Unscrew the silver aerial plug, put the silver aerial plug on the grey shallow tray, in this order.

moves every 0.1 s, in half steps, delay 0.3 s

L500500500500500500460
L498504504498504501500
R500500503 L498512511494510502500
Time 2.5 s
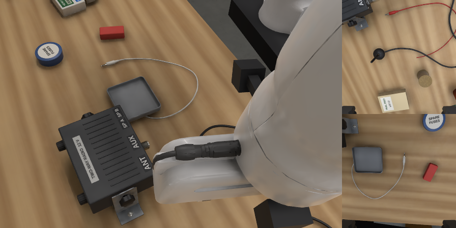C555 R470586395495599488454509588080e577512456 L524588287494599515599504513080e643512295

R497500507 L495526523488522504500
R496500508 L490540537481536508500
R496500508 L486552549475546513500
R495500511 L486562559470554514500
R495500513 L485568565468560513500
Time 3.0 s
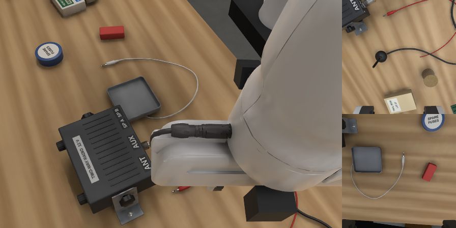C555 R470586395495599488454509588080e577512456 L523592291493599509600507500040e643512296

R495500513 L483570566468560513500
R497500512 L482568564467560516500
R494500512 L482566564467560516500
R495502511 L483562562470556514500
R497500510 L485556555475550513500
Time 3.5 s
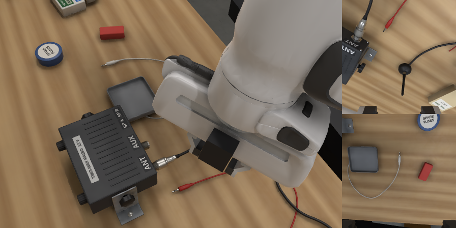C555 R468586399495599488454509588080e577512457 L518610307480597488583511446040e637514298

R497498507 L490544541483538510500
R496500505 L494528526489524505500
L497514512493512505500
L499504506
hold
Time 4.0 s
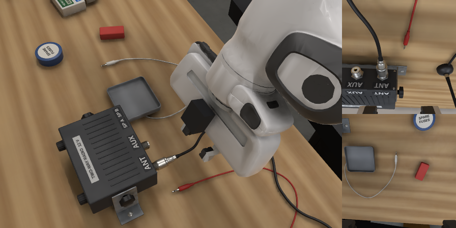C555 R467586401495599488454509588080e577512457 L514624321462590479549501413040e627517301

hold
L499502498500500500491
L497504500496500498500
L493508500491500494500
R501500502 L486514505484502492500
L479522505476500487500
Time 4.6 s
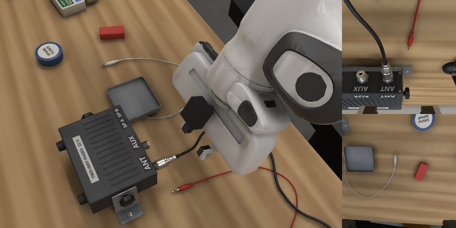C555 R467587401495599488454509588080e577512457 L514625323459589479546500411040e625518301

L475530506467500484500
L470534506462500481500
L469536508458500479500
L469534508459500480500
L474530501463500482500
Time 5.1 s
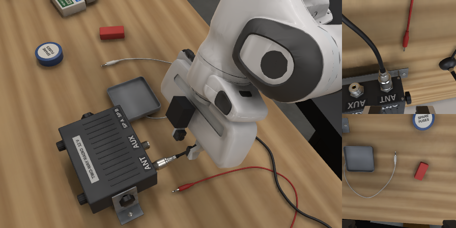C555 R467586402495599488454509588080e577512457 L509631323469587462545478413031e617523304

L481526494467500484500
L488524487471502487500
L494522485476502490500
L497516485481500494500
L497510492488500497469
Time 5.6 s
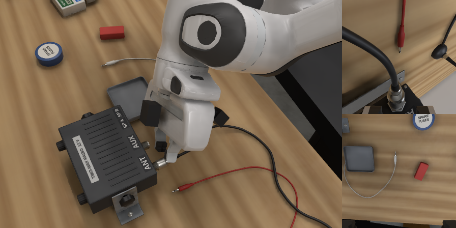C555 R467586402495599488454509588080e577512457 L502639323485572433537441428031e601538314

L498504497493500497500
hold
hold
hold
hold
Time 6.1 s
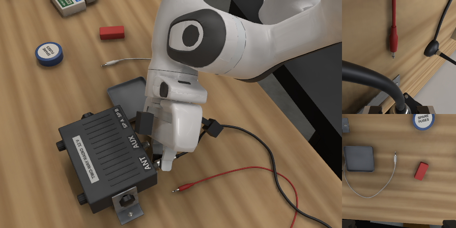C555 R467586402495599488454509588080e577512457 L501643321489562423532429438031e597544318

hold
hold
L501502502510502503500
L501502502519502509500
L501502502529500513500
L500502503538500519500
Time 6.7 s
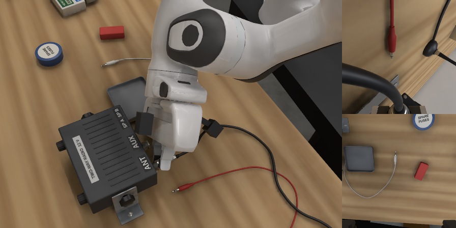C555 R467586402495599488454509588080e577512457 L501643320489562423533429438017e597544318

L500502503549500524500
L500502503556500527500
L498502504561500530500
L498502504565500532500
L496502505565502532500
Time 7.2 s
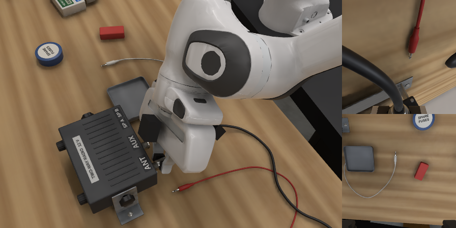C555 R467586402495599488454509588080e577512457 L501643321475582449543462418017e602535309

L496500505562502532500
L496502505549500524500
L499504506536500516500
L499502506529502513500e479526564
L499502506526502513500e480526548
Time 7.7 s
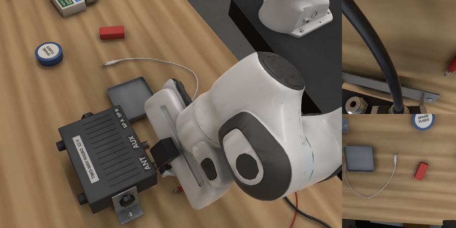C555 R467587402495599488454509588080e577512457 L500643322447585503544530415017e605531298

L500500503521500512500e483520517
L500500503518500512500e487514495
R500500500 L500504503519500509500e484512467
L500504503519500509510e486508432
L500504503516500508500e490508404
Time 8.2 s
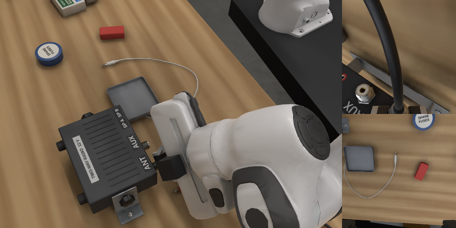C555 R467587402495599488454509588080e577512457 L500643322437574524538556427017e600537308

R498500501 L500504503515500507500e493514394
L500500503504500502500e501506433
L498500501488500494500
L500500500470500485500
R500500500 L500504497457500477500
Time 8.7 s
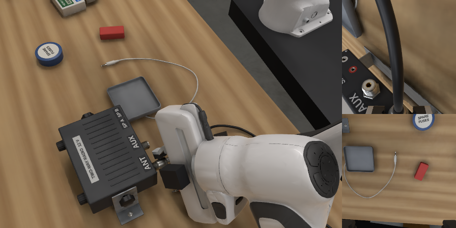C555 R467586402495599488454508588080e577512457 L500644322431564534533570437027e597539289

L502500499453500475500
L502498499454498476500
L502496499454498476500e536486602
L502496499446498472500e533496594
L501496494432498467500
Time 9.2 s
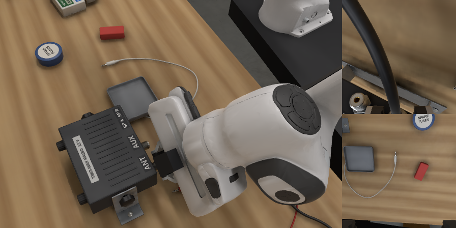C555 R467586402495599488454509588080e577512457 L500644322444582511541539418027e603532300

L502496499424500463500
L499494496424498463500
L501494494430498467500
L502494499437500471500
L502496499452500478473
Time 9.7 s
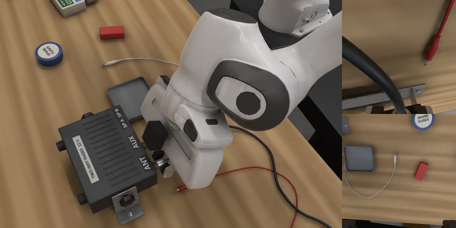C555 R467586402495599488454509588080e577512457 L501644321471587459543474414027e610533325

L500498497465498486500
hold
R500500500 L500502503505500504500
L500502500525500511500
L498502501541500520500
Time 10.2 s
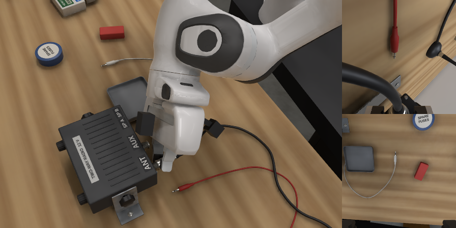C555 R467586402495599488454509588080e577512457 L501643321488564424533431436027e607545339

L497504502553500526500
L498504504565502532500
L496506505572502535500
L497506507574502535500
L497504507566500534500
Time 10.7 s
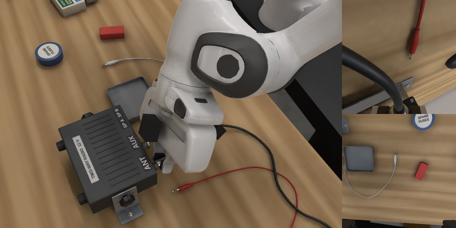C555 R467586402495599488454509588080e577512457 L501643321474583450543464417017e609537331

L496504505551500527500
L498504504542500521500
L498504504542500521500
L498504504546500524500
L498502504543500523510
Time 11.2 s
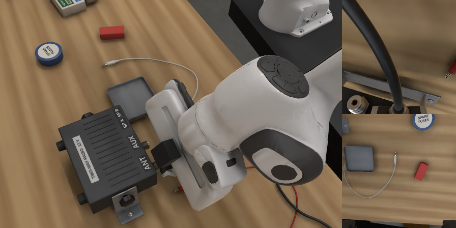C555 R467586402495599488454509588080e577512457 L500643322446584505543532416017e607530310

L498500504534502517500
L498500504520502510500
L497502502500500500500
L498502501480500490500
L500502497463500482500
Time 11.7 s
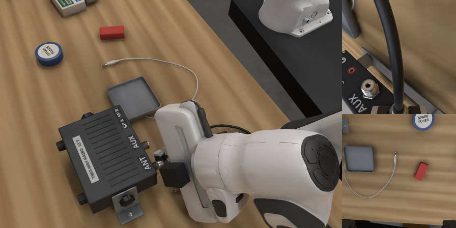C555 R467586401495599488454509588080e577512457 L500643322431564534533569436027e598540284

L502502496454500476500
L503498500455498475500
L502498499458498479500
L502496499458498479500
L502496499449498473500e533500597
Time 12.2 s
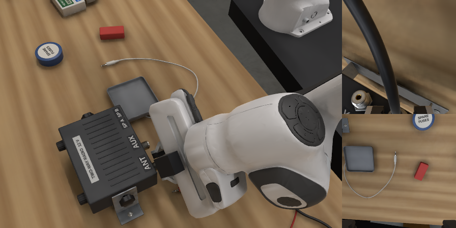C555 R467586402495599488454509588080e577512457 L500644322442580515540544420027e602533297

L502496499432498467500e525514593
L501498494423498464500e515530590
L502494496424500463500e501544580
L501494494432500467500
L500496497440498471473
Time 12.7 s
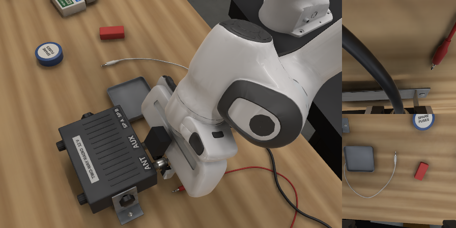C555 R467586402495599488454509588080e577512457 L501644322468588464544480413027e611534328

L502498499452498478500
L502498499465500486500
L502500499487500495500
L501502502508500504500
L500502500526500513500
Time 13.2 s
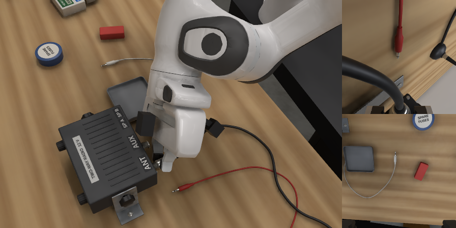C555 R467586402495599488454509588080e577512457 L501643321487567427534433434027e608545340

L498504501542500521500
L498504501554500528500
L498506504565500532500
L498506504572500535500
L497506507574500535500
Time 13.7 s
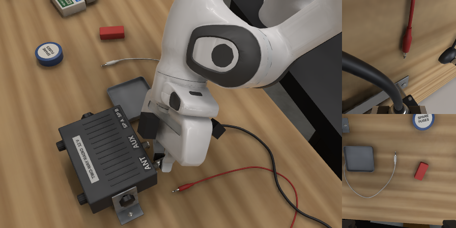C555 R467586402495599488454509588080e577512457 L501643321479578442540453422017e610541337

L497506507564500531500
L498504504547500525500
L498504504538500519500
L498504504537500518500
L498504504540500521500
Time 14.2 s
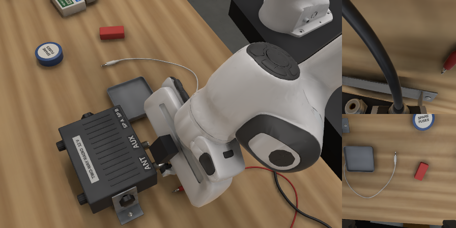C555 R467586401495599488454509588080e577512457 L501643322450587498545524414017e609530315

L498504504543500523500
L498502504538500519500
L498502504526500513500
L498502504515500507500
hold
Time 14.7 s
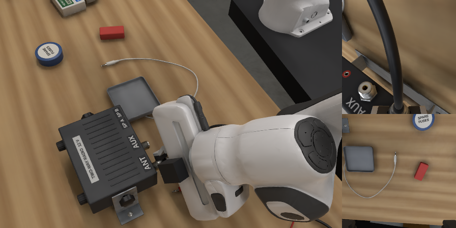C555 R467586401495599488454508588080e577512457 L500643322434569529536564431017e601536288

hold
L498502504500500500510
hold
L500502503
hold
hold
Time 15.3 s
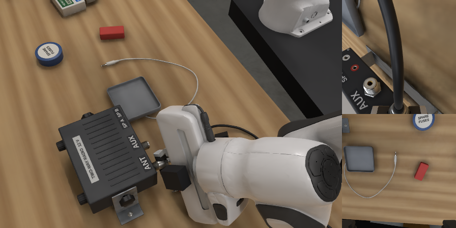C555 R467586401495599488454509588080e577512457 L500643322430563535532571438017e598541281

L499502498492500496500
L499502498483500490500
L500502500468502483500
L500502497455500478500
L502498499454498476500
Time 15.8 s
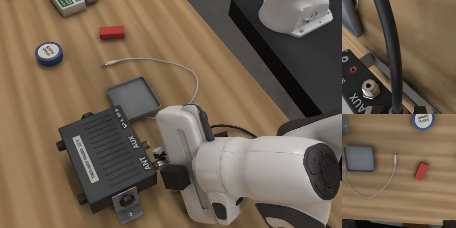C555 R467586401495599488454509588080e577512457 L500643322431564534533569436027e598540282

L503496500460498479500
L502496496462498481500
L500496500459498480500e533498602
L500494503447500474500e532508600
L501498494432498467500
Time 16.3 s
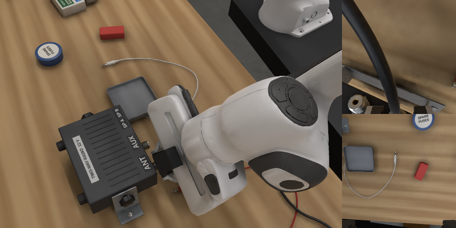C555 R467586401495599488454509588080e577512457 L500645322445583508542536417027e605531305

L502494499426498465500
L500492497426500465500
L502494496434500469500
L503498500443500472473
L502500499456500480500
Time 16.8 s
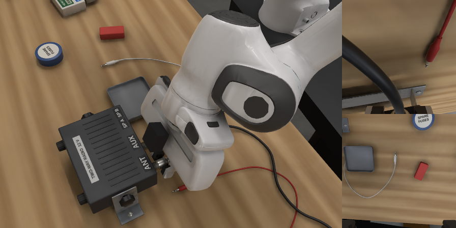C555 R467586402495599488454509588080e577512457 L501644321473585455543469415027e612538336

L500502497471498487500
L500502500490498497500
L500502500512500506500
L500502503530502515500
L500502503543500523500
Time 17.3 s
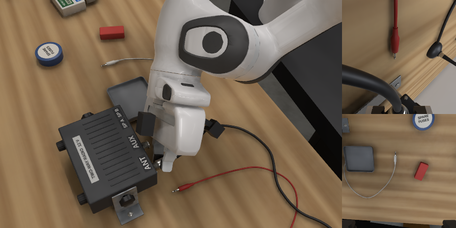C555 R467586402495599488454509588080e577512457 L501643320488565425533431436018e609549345

L500504503557500528500
L498504504565500532500
L499506506569500534500
L497506507572502535500
L499504506560500529500
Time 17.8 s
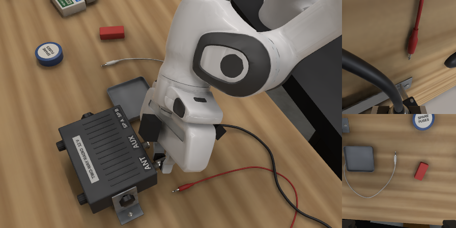C555 R467586402495599488454509588080e577512457 L501643321475582449543462418017e612538336

L500504503542500521500
L500504503534500517500
L500504503533500516500
L500504503534500517500
L500502503538500519500
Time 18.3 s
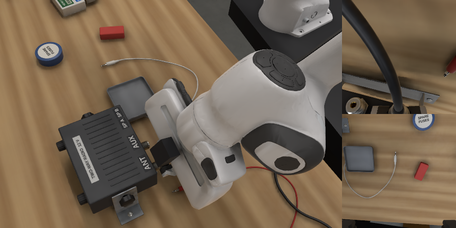C555 R467586402495599488454509588080e577512457 L500643322446584504543532416017e606531307

L500502503538502519510e469544394
L500500503530502515500e477544416
L500500503517500507500
L498502501496500498500
L500504500477500489500
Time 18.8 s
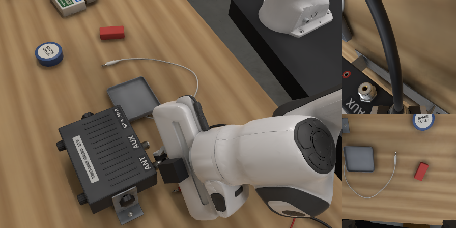C555 R467586402495599488454508588080e577512457 L500643322432567531534566433017e599540281

L500502500463500480500
L500502497457500477500
L502498499458500479500
L502498499463498480500
L500494500466498483500
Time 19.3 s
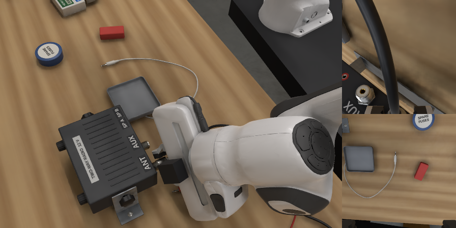C555 R467586401495599488454509588080e577512457 L500644322437574524538556426027e601535290

L500494500464498484500e531500598
R500500500 L502498499454498476500e530510594
L501500494439498470500e526522595
L502496499432500467500e518534590
L502494496428500465500
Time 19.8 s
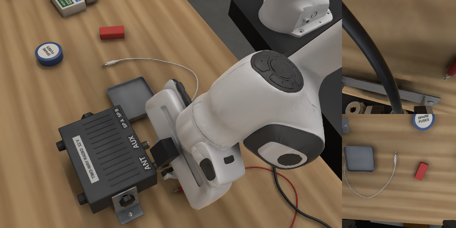C555 R467586402495599488454509588080e577512457 L501644322454588492545515412027e610532322

L502496496432498467500
L502498499440498471500
L502498499451500476473
L502500499464500484500
hold
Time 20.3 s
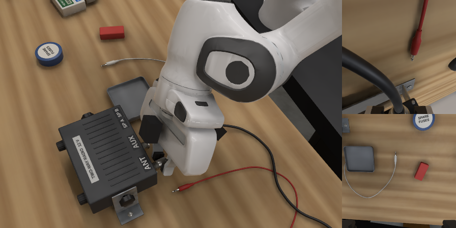C555 R467586402495599488454509588080e577512457 L501643321479579443540454421027e612541340

L500502497505500504500
L499502498525500511500
L498504501541500520500
L497504502553502526500
L497506502564502531500
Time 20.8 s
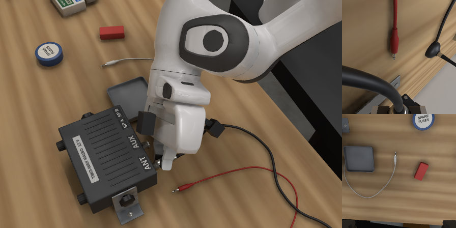C555 R467586402495599488454509588080e577512457 L501643321487566426534433434017e611549346

L498506504570500533500
L496506505568500533500
L496506505561500530500
L498504504546500524500
L497504502536500519500
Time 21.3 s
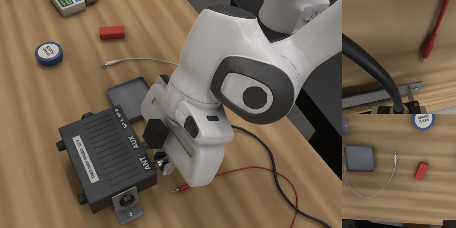C555 R467586402495599488454509588080e577512457 L501643321465588469545487412017e613534330

L497504502533500516500
L498504501533500516500
L498504501534500517500
L497504502538500519500
L497502502536500519510e471546398
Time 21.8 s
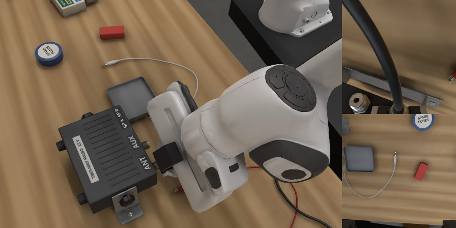C555 R467586401495599488454508588080e577512457 L501643322444582509542538418017e606531305

L497502502528500515500e479544419
Le489522464
L498502501495500496500
L498504501476500487500
L499502498464500481500
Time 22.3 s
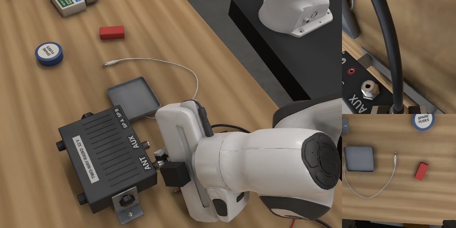C555 R467586401495599488454508588080e577512457 L500643322431564534533569436017e598541278

L502500499460500479500
L502498499462500481500
L503496500466498483500
L500494500468498483500
L500494500468498483500e532498600
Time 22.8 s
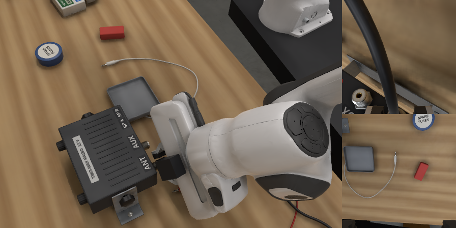C555 R467586401495599488454509588080e577512457 L500645322440578518539549422027e602534294

L500496500459498480500e531508596
L502500499448498476500e528518598
L500498497440500471500e525528593
L502496496434500469500
L502496496430500467500
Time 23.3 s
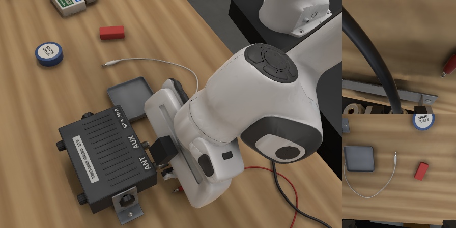C555 R467586402495599488454509588080e577512457 L501644322455589491545514412027e610532321

L502496499434500469500
L502496499443498472473
L502498499458498479500
L502500499471500487500
L500502497484500494500
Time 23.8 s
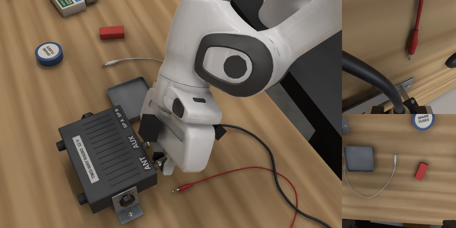C555 R467586402495599488454509588080e577512457 L501643321480577440539449423027e613543343

L502502499
hold
hold
hold
hold
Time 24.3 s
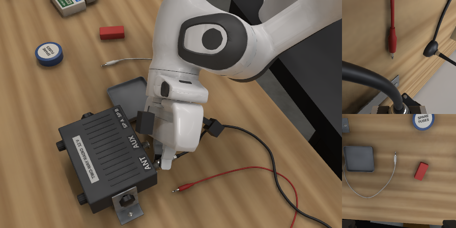C555 R467586402495599488454509588080e577512457 L501643321489563423532429438017e611552349

L500502500508500504500
L500504500520500510500
L500504500534500517500
L500504500546500524500
L500506503558500530500
L500506503565500532500
L498506504563500529500
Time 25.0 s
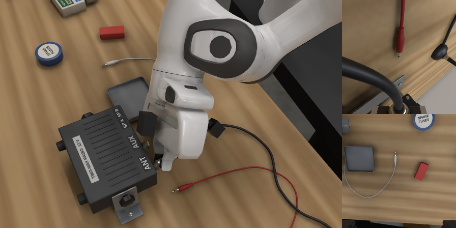C555 R467586402495599488454509588080e577512457 L501643321483573433538442428017e612546345

L498506504556500527500
L498506504550500526500
L498506504542500521500
L500506503534500517500
L500506503530500515500
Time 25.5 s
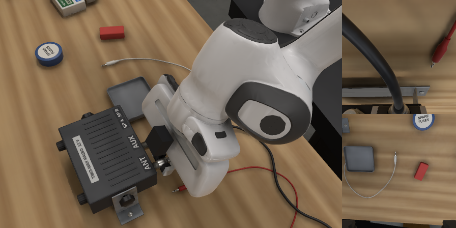C555 R467586402495599488454509588080e577512457 L501643322455589487546510412017e610531320

L500506503530500515500
L498506504538500519500
L498504504543502523510e462546382
L498504504537502518500e470548406
L498502504525500511500
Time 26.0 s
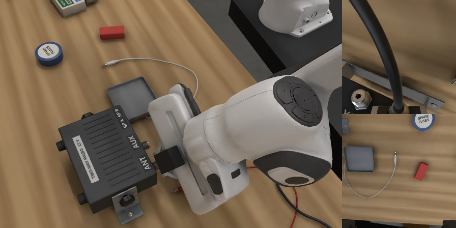C555 R467586402495599488454509588080e577512457 L501643322440578517540548422017e602534293

L498504504505500504500
R500500500 L498504501485502493500
L498500501468502483500
L501502494458500479500
L503498500458500479500
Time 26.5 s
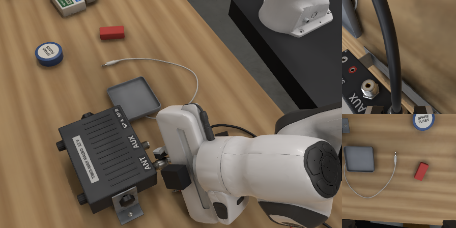C555 R467586401495599488454508588080e577512457 L500644322431564533534569436027e598541280

L502496499463498480500
L499496498464498481500
L500496500466498483500
L501496502459498480500e532506600
L502498499444498473500e530516597
